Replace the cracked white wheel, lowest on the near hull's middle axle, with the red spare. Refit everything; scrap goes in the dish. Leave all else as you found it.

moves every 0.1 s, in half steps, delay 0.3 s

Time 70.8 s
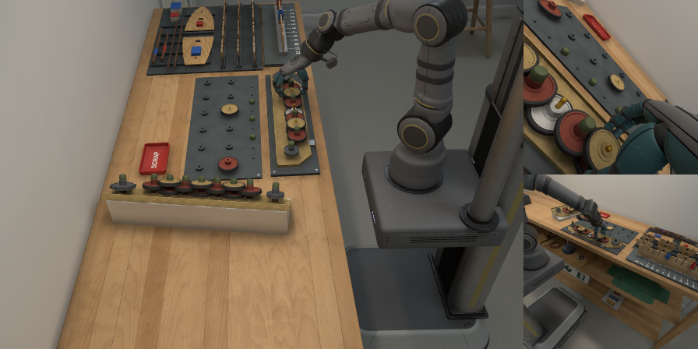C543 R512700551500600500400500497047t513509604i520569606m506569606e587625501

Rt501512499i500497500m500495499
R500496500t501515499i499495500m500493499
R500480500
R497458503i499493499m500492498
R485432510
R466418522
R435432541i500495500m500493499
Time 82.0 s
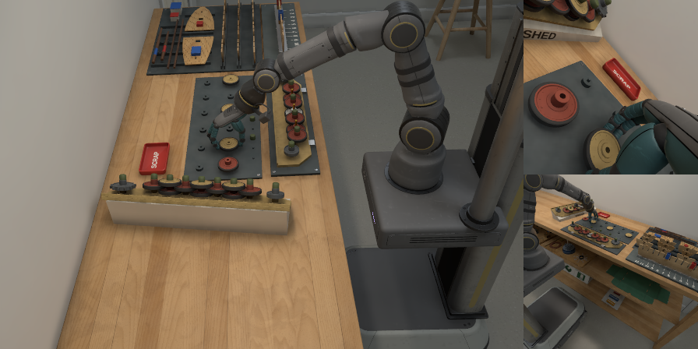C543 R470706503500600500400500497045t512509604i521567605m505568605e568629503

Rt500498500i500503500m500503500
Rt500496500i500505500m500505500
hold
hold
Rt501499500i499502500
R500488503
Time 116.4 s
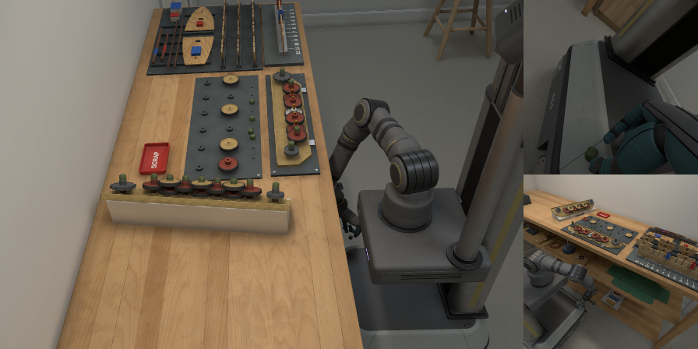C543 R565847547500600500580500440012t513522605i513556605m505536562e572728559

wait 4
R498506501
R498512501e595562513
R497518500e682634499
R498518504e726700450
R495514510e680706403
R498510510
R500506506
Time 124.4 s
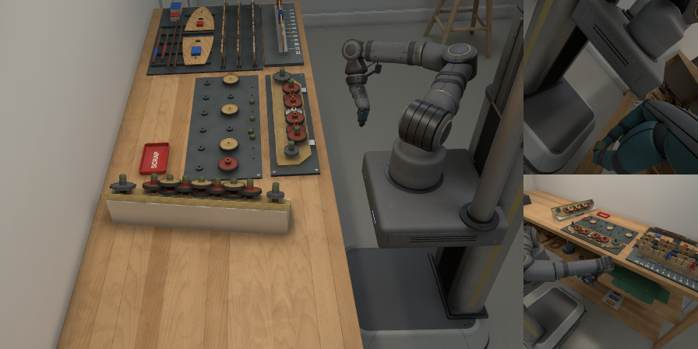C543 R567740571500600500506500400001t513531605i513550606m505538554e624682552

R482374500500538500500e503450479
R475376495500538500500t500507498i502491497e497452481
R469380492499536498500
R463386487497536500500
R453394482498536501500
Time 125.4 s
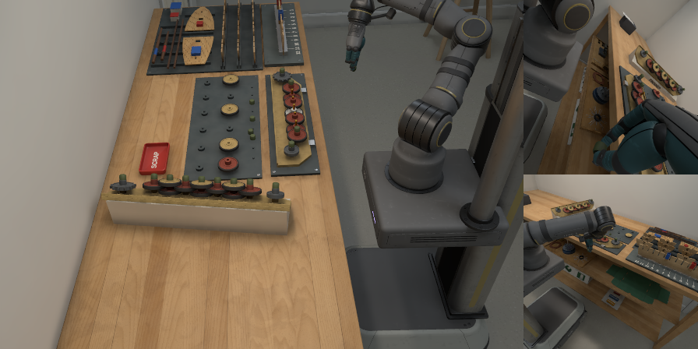C543 R553688567500600500450500413001t513530605i514550606m505538555e622657543

R393464447498528501500
R389472445498520501500
R388480444
R386488445
R388496446
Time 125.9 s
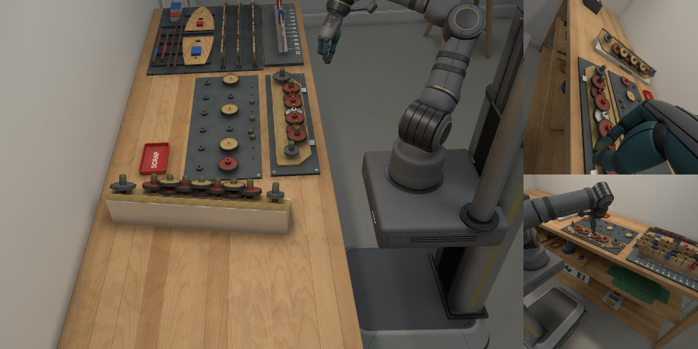C543 R535678557501600500434500425001t513530605i514550606m505538555e616649541

R389502448501500502500t502508498
R390506449
R392510451
R393516452
R393520452
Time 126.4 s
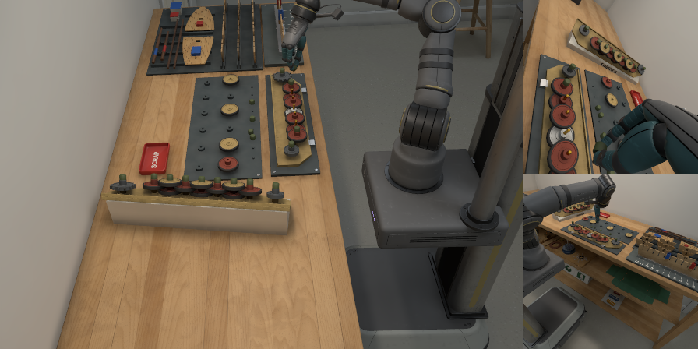C543 R511676545501600500432500427001t513530605i514549606m505538555e601644542

R390524452
R387528449
R387532449
R390540449e401534493
R397548451e406540489
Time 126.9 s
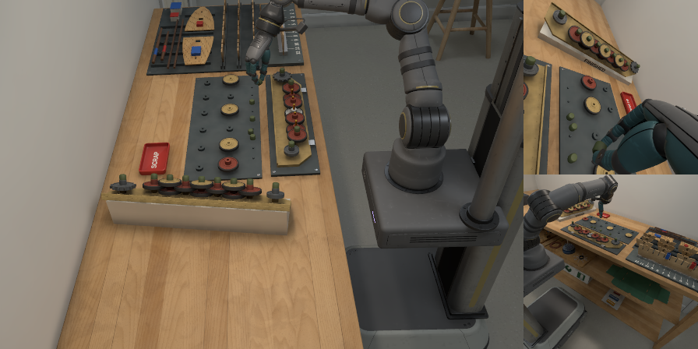C543 R488680534501600500432500427001t514530605i514549606m505538555e581644543

R414556458
R432560467
R451560477
R466558485
R478548490
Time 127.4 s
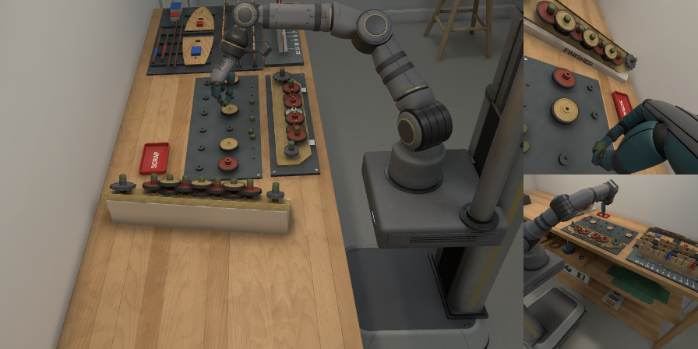C543 R466689524501600500432500427001t514530605i514549606m505538555e561651540

R486538493
R492522497
hold
hold
hold
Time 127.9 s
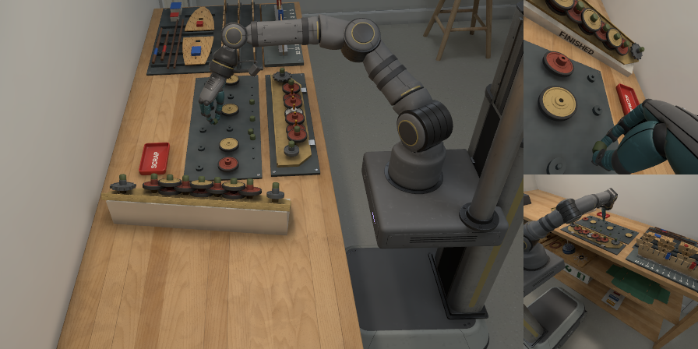C543 R460700520500600500432500427001t514530605i514549606m505538555e554657539

R500508500
R500516500
R500522500
R498522501
R498520501
R498518501t501507498i500494498
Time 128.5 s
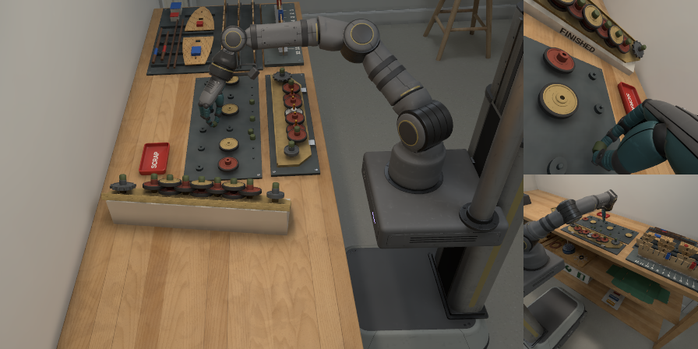C543 R460702520500600500432500427001t514530605i514549606m505538555e554657540

R500512500t500502499i500498499
Rt500499500i500501500
Rt500499500i500501500
Rt500498500i500502500
Rt500497500i500502500
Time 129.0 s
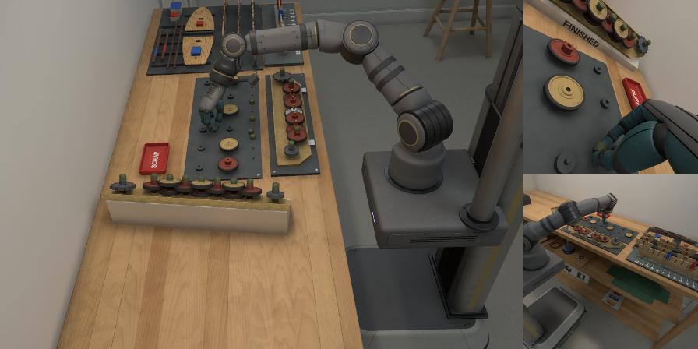C543 R460706521500600500432500427002t514529605i513550605m505538555e553658540

Rt500493500i500506500m500500501
Rm500500502
Ri499504500m500498504
Rm500499506
Rm500500505
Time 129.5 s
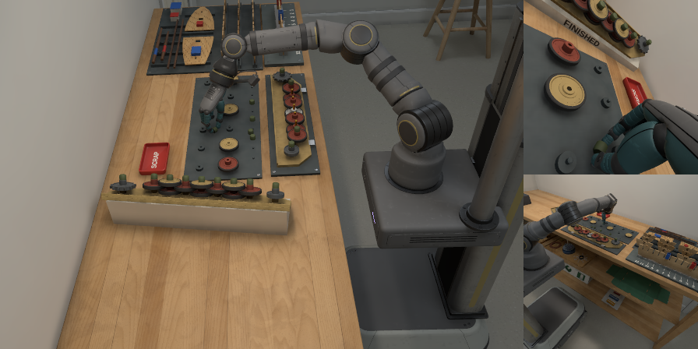C543 R460706521500600500432500427007t513526605i514553606m505538555e553658540

Rm500501504
R500496500m500500502
R500488500
R500478500i500501500
R500478500494508500500
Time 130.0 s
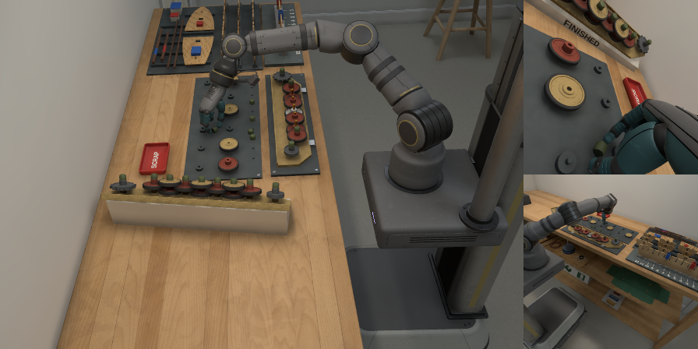C543 R460706521500600500432500427013t513521605i513557606m506537561e553658540

R501486502492516499500
R500494503486522499500
R500496503484526500500
R500496503483528499500
R501496502483528499500
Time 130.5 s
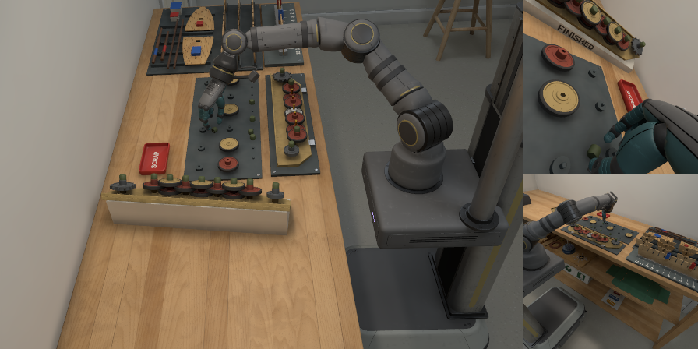C543 R460703521500600498429498430013t513521605i513558606m506536562e554657540

R501496502482530500500
R503496503482532500500
R501496504480534499500e528492511
R503496503480534499500
R501496502479536500500
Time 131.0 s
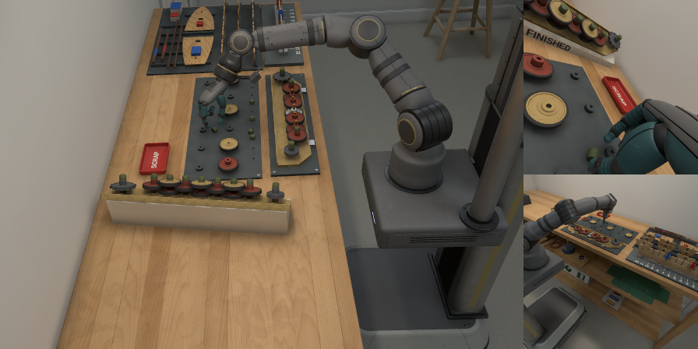C543 R460702521499599484415491448013t513521605i513558606m506536562e560654542

R503496503479536500500
R503498503479538500500
R503498503479536500500
R503498503476538500500
R503498503476538500500
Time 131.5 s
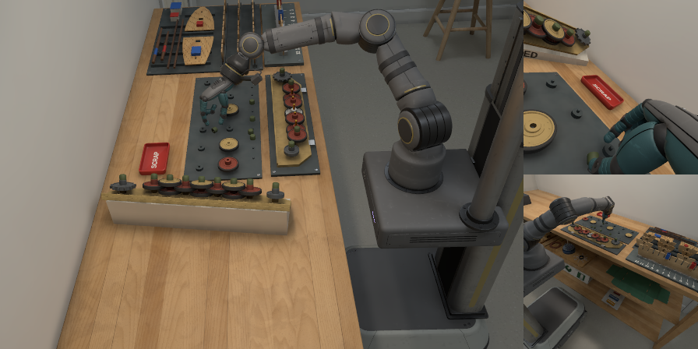C543 R460701521493595470404485474013t513521605i513558606m506536562e566651543

R501500502477538498500
R501500502479536500500
R501502502479536500500
R503502503479536500500
R503502503477536498500
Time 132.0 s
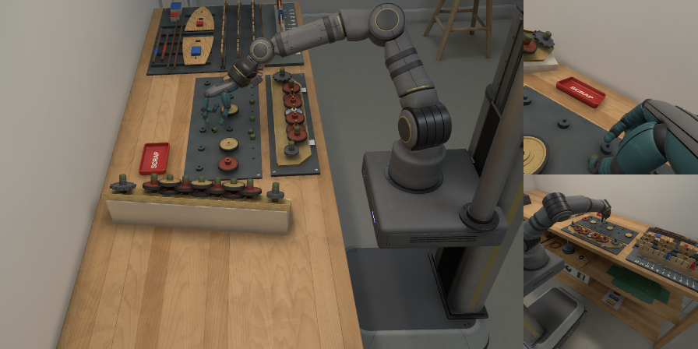C543 R460701521484589457401484505013t513521605i513558606m506536562e570647541

R503502500479536500500
R503502500480536499500
R503504500480534499500
R503502500480532499500
R503502500482530500500
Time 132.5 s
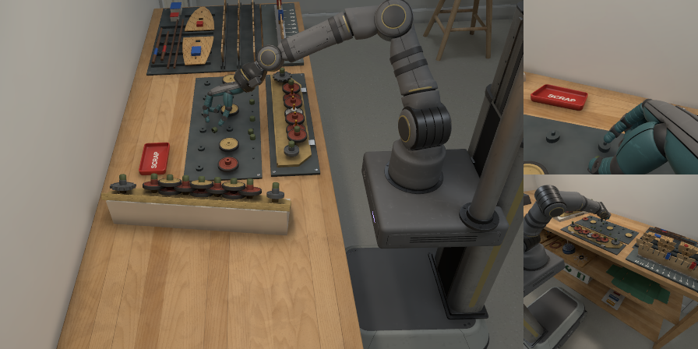C543 R460701521473582450406488531013t513521605i513558606m506536562e573642538

R503502500483530499500
R500504500484528500500
R500504500486526499500
R501502502486522499500
R503500500492516499500
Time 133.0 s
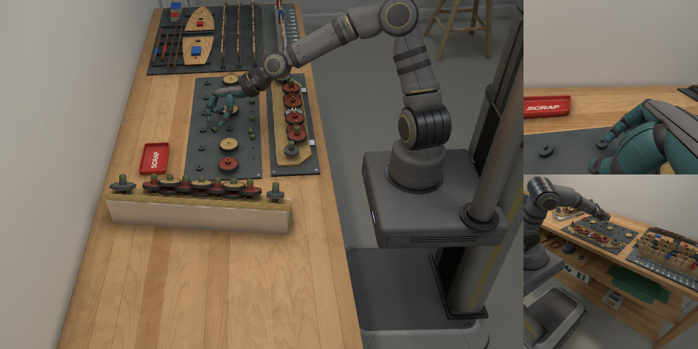C543 R461701521461575447416494554013t513521605i513558606m506536562e574637532

hold
hold
hold
R497510500
R497518500
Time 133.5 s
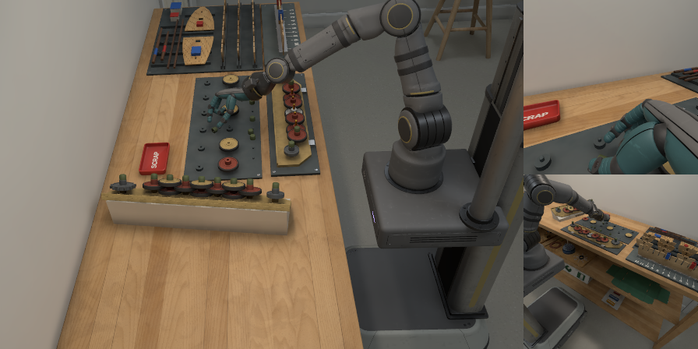C543 R461702521453571447425500566013t513521605i513558606m506536562e573635527

R499524498
R499524498
R500522500
R498518501
R500512500
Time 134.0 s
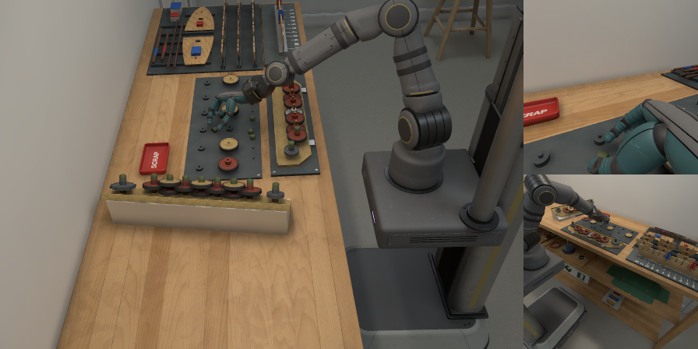C543 R461704521453571447425500566013t513521605i513558606m506536562e572635528

hold
Rt499499499
R499502498t499505500i500496500
Rt499506500i500494500
hold
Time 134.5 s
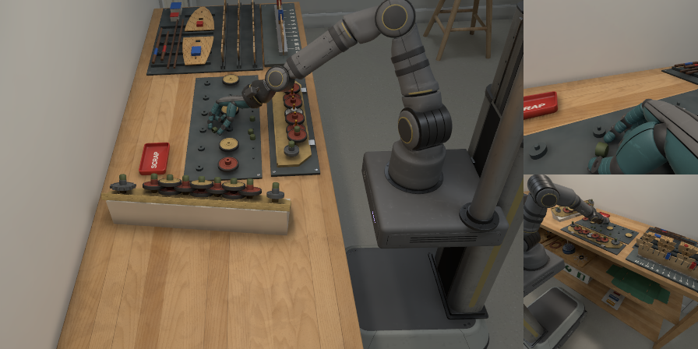C543 R461707521453571447425500566013t514521605i513558606m506536562e571637529

Rt499506499i500493499
Rt498506499i500493499
Rt499506500
Rt499502499i500498499
Rt500505498i501494498m500500498
Rm500500497
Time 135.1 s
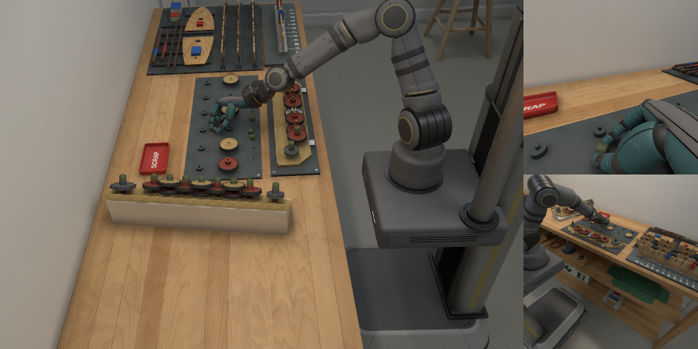C543 R461707521453571447425500566004t514527605i513552606m506536562e571637529

Rt499507498i501493498
Rm500500497
hold
hold
Rm500500498
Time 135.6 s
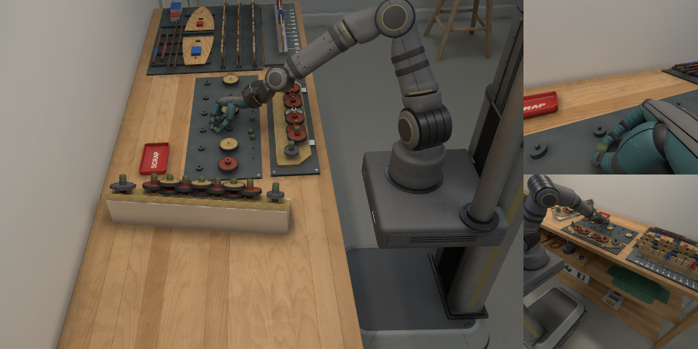C543 R461707521453571447425500566002t514528604i513551605m506536560e571637529

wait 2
R500494500
R500488500
R500476500t500505499i501495499
R498470501
R497472503507496496500
R498482504516492494500
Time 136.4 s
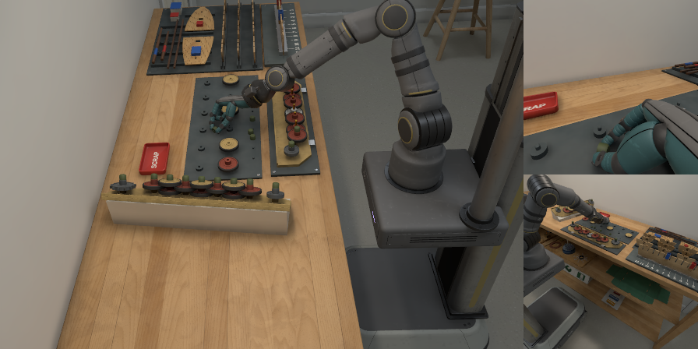C543 R461707521453571447425500566002t513528605i513551605m506537557e571636529

R498488504523490490500
R498492504528488489500
R497490505529488488500
R497492505532488488500
R497490505532486488500
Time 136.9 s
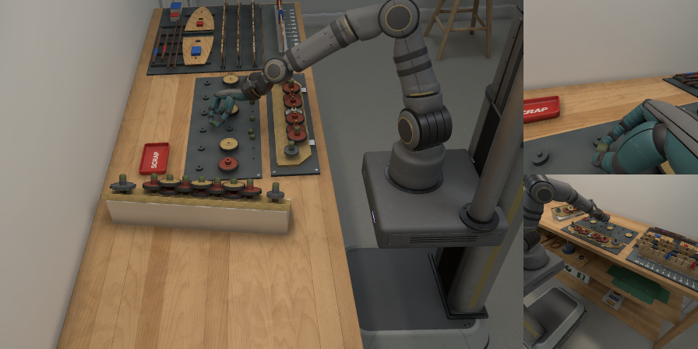C543 R461702521457576451423497563003t513528605i513551606m506537556e572633524

R497492505535486488500
R498492507536484487500
R497494505538484486500
R497494505538484486500
R497496505539484484500
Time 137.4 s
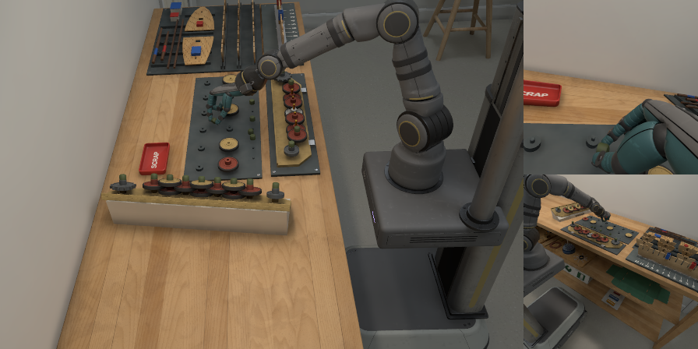C543 R460701523468589467416490554003t513528605i513551606m506537556e569631515

R498496507539484484500
R498498507539484484500t502505499m500500501
R498500507539484484500
R497502505539484484500
R497504505541484486500
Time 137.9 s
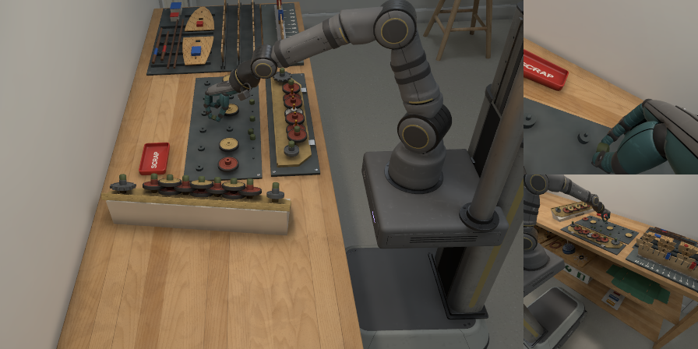C543 R460700525481598491409486539003t513528605i513551606m506537556e566630509

R497504505541484486500
R498506504538484486500
R498508504538484486500
R500510506536484487500
R498510504536484487500
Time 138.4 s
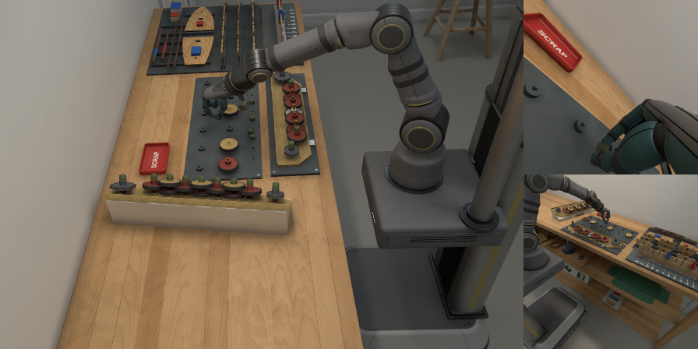C543 R460701527491598519404486524003t515528605i513551606m506536557e563631504

R498512504534486487500
R498512504534486487500
R498510504532486488500
R500510506529488488500
R500510506528488489500
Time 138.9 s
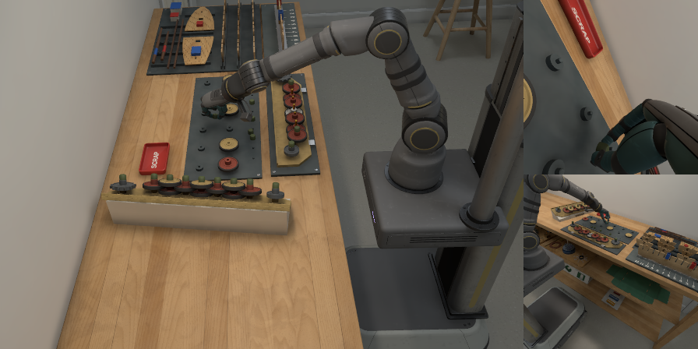C543 R460703529496590544401491509003t515528605i513551606m506536557e560632501

R501510504523490490500
R500506503516492494500
hold
hold
R500500500
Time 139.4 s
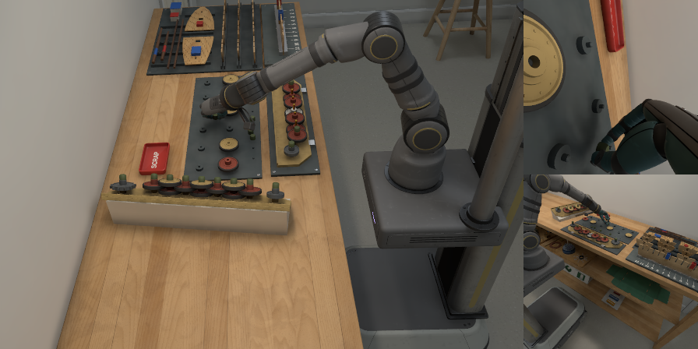C543 R460705530498578562400499498003t515528605i513551606m506536557e558633499

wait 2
R500506500
R500514500
R501516502
R501514502t499504499i500496499e495504507
R501508502t500501500i500499500
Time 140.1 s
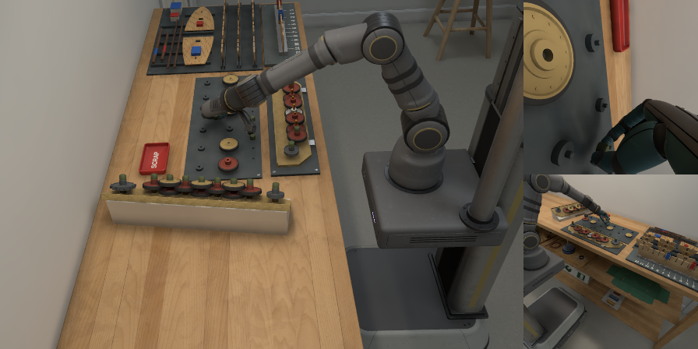C543 R460705530498576565400500496003t515528605i513551606m506536557e557633499

Rt500499500i500501500
Rt501498500i500501500
Rt502497500i500502500
Rt502496500i500502500
Rt502492500i500506500m500500501
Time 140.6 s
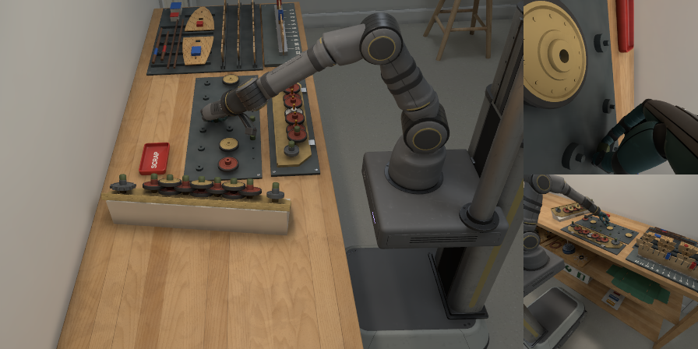C543 R460707530498576565400500496003t513528605i513552606m506536557e557634499

Rt501491500i500508499m500500502
Rt501491500m500499503
Ri500506500
R498500501t501496500m499500503
R498486501t501500500
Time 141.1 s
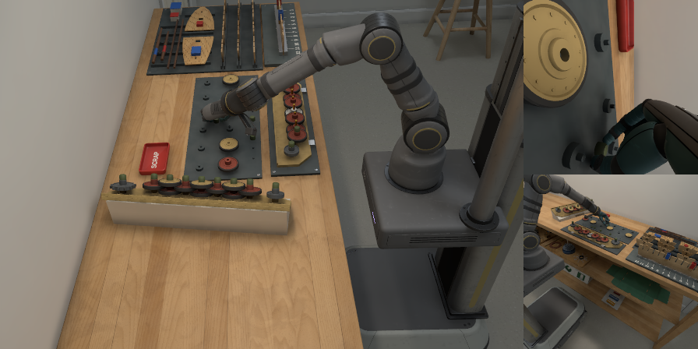C543 R460707530498576565400500496010t513523604i513556605m506536558e557634500

R500474503499500498500t500506499i500496499m500501501
R503470503490500498500t500508499i500494499m500500498
R504476505479500500500
R502482506469500501500t500497501i500501501m500500501
R502484509463500500500t500501500i500499500m500500501
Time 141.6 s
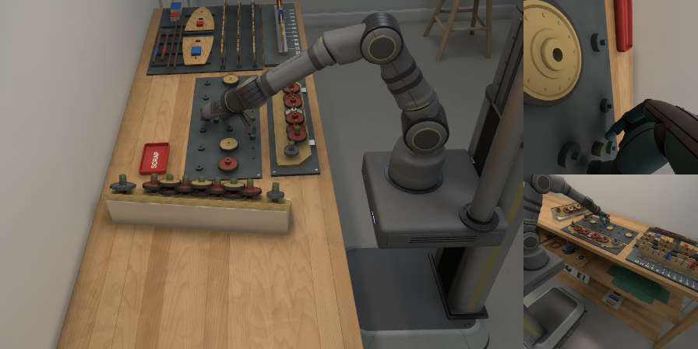C543 R460705530498576565400500496014t513521604i513560605m505536562e558633500

R502484509459500498500t500496501i500501501m500501502
R502482509455500500500
R502482509455500500500
R502482509455500500500
R502484509455500500500
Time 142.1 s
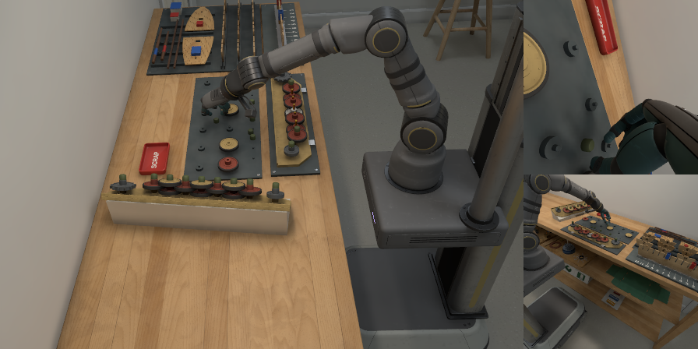C543 R461702531499588547400501497011t513523604i513557605m505536561e561632505

R502484509456500501500
R502486509460500500500
R504488507466500500500
R501492504476500500500
hold
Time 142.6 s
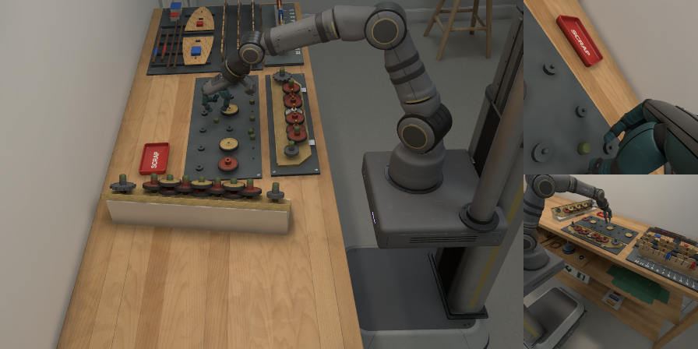C543 R462699532500599516400500497014t513521604i513558606m505537562e563633514

hold
R500500500
hold
hold
Rt500499500i500501500m500500501
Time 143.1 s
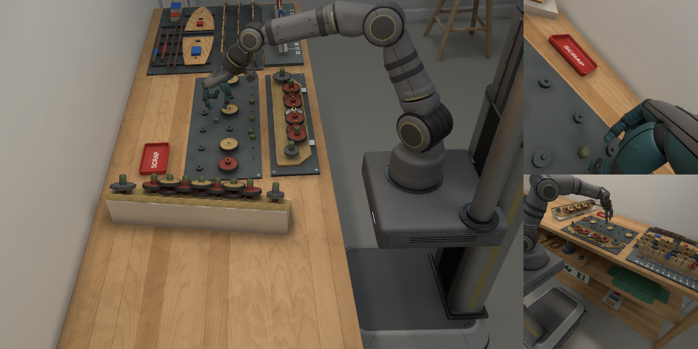C543 R462697532500600500400500497014t513521604i513558606m505537562e563635519

Rt499493501i501506501m500500507
Rt499482502i503520502m499510528
Rt500477501i503522501m498535541
Rt501476498i504522498m500546535
Rt501483496i505512497m501539517
Rt500490497i504509497
Rm501513500
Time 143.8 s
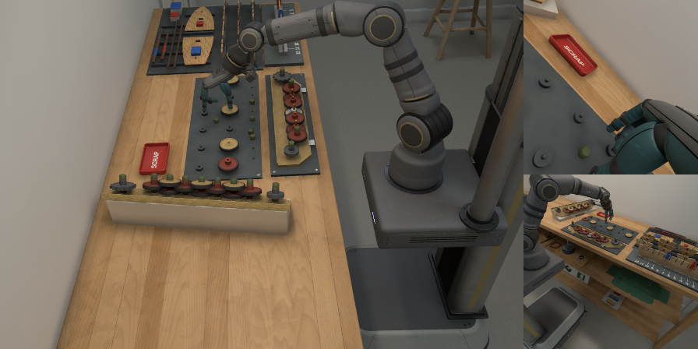C543 R462697532500600500400500497050t512503606i516578607m504553597e563635519

hold
Rt500503501i500501500m500499500
R513492502t500510502i500496500m500489500
R529482506i500490500
R560474512m500496500
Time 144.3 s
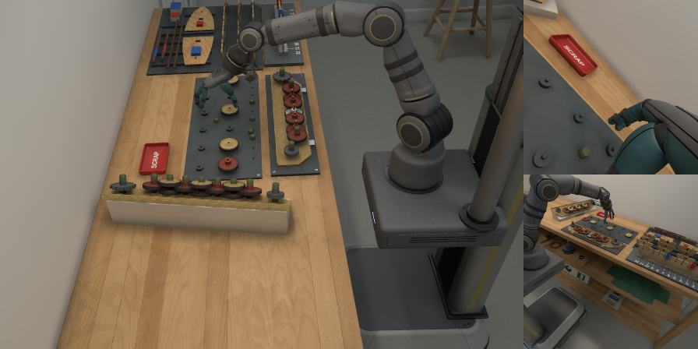C543 R462697532500600500400500497080t513490603i520585606m505588606e563635519

R591472517t500504500i500498500m500497500
R613476521t500503500i500499500
R625484522t500503500
R629492524t500501500i500499500
R630500522t500499500i500502500
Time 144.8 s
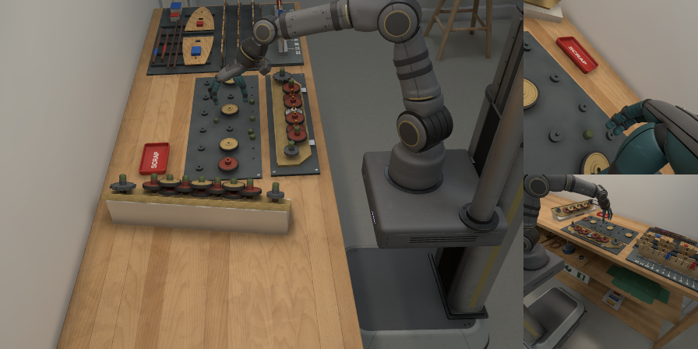C543 R476692535499600500400499497064t513501605i520577606m505577606e574629513

R627510522t500500499i500501500
R622520522t500505500i500499500m500497499
R598530519
R570538514t500501500i500500499m501500500
R538532507i500499499m500502500
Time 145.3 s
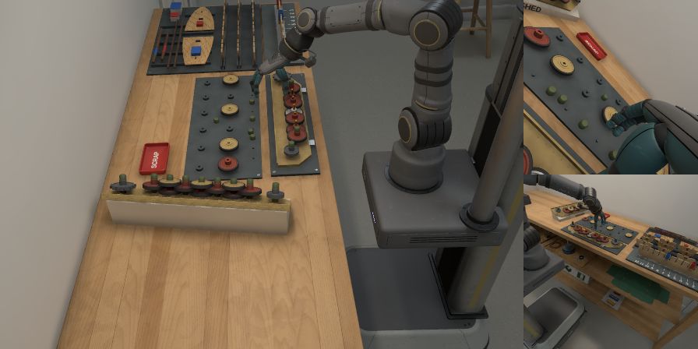C543 R503693540499600500400499497061t513502604i520577606m505575606e585625494

R517520504
Rm500501500
hold
hold
R500510500
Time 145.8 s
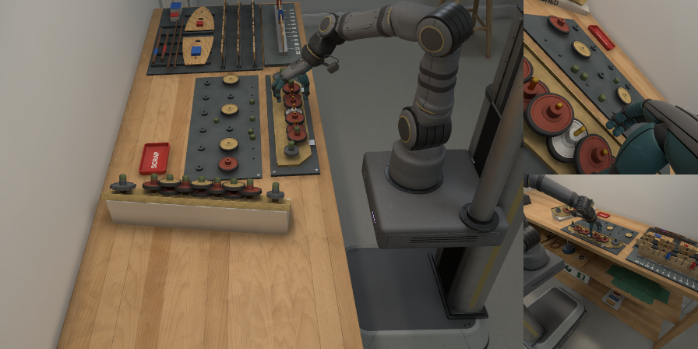C543 R512698542500600500400500497059t513504604i520575605m505576605e587625491

R500518500
R500522500
R498520501
hold
R500506503
hold
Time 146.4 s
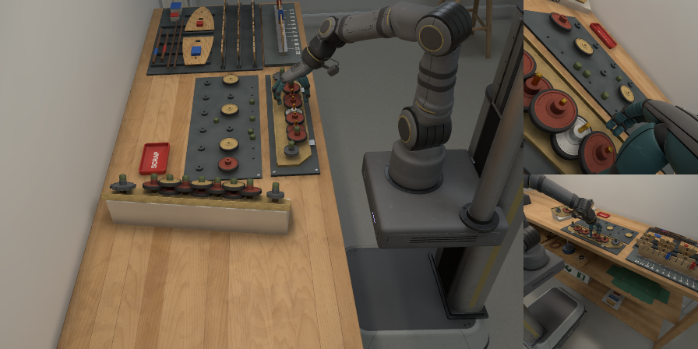C543 R513701542500600500400500497059t513503604i520575605m505576605e587625492

Rt500503500i500496500m500497500
Rt500505500i500493500m500495500
Rt500505500m500495500
Rt500505500i500494500m500495500
Rt500505500i500495500m500495500
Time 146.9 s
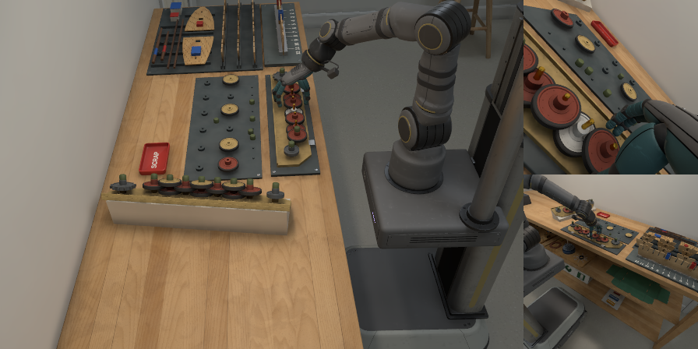C543 R513703542500600500400500497058t513504604i520575605m505575605e586625493

Rt500499500i500500501m500495500
Rt500499500m500495500
Rt500503500i500498500m500499500
Rt500509499i500495499m500498499
Rt501514499i500493499m500496499
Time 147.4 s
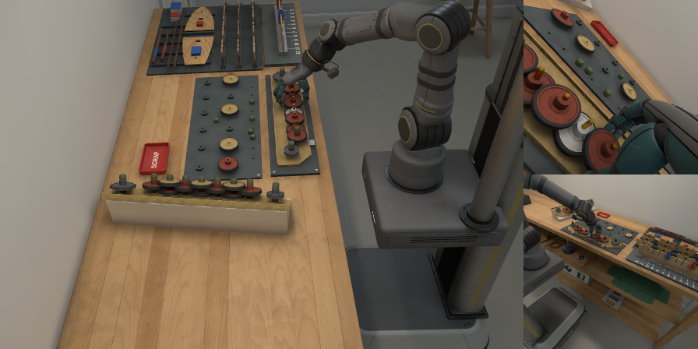C543 R513703542500600500400500497047t513508604i520568605m505568605e586625493

R500496500t501514499m500495499
R499472498t501514499i499493500m500493499
R496442501
R487416506e499502477
R471406512
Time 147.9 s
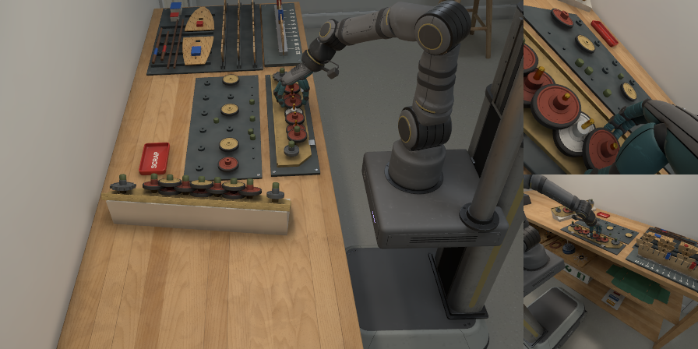C543 R513702542500600500400500497045t513510604i520567605m505568605e587625492

R440424525
R411454537
R390490547
R382518549
R382540549
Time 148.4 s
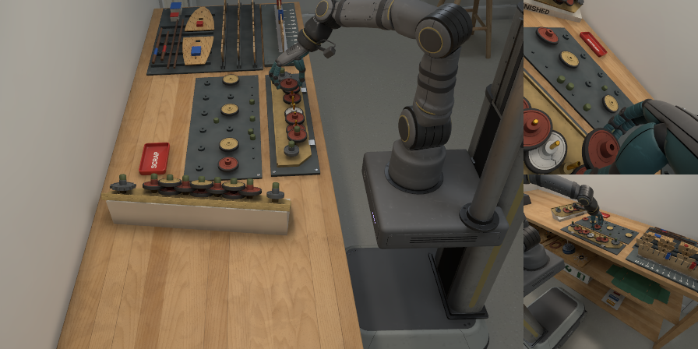C543 R508687544500600500400500497045t513509605i520567606m505567605e586625491

R385556547
R390568544
R399574539
R421570531
R445558521
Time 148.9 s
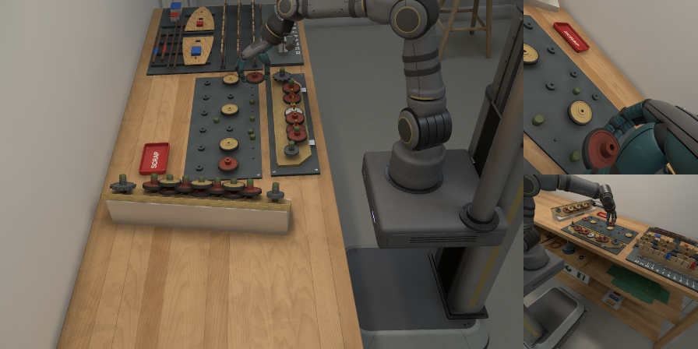C543 R484690554501600499400501497045t513509605i520567606m505567605e576630518

R469536511
R485518505
hold
hold
hold
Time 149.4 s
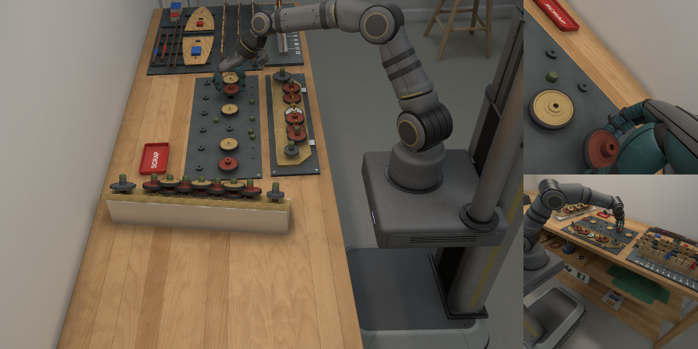C543 R469703560500600499400500497045t513509605i520567606m505567605e563641530

hold
R500502500
R500506500
R500510500
R500512500
R500512500
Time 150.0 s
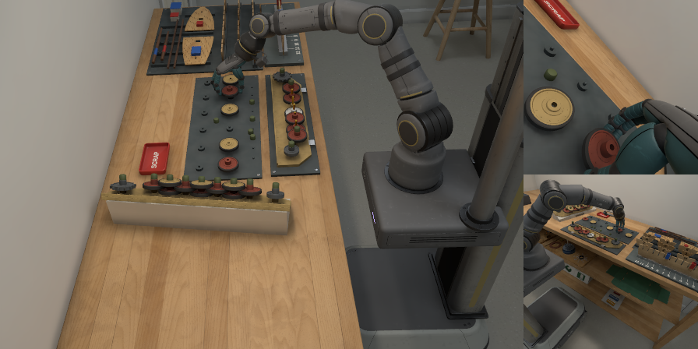C543 R468704560500600500400500497045t513509605i520567606m505567605e563641530

R500510500t500510499i500495499m500495499
Rt500503500i500498500m500498500
Rt500499500i500501500m500501500
Rt500499500i500502500m500502500
Rt500498500i500502500m500502500
